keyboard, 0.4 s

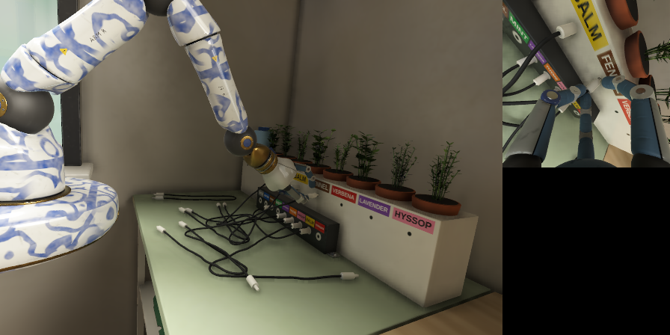R 157 195 754, 71 57 42, 68 -39 -62, 20, tips 0 -9 147, 31 18 147, -9 4 146. Base. Camera 321, 1 17 99, 100 -8 0

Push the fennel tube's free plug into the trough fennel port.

> x20 index -18 -10 0
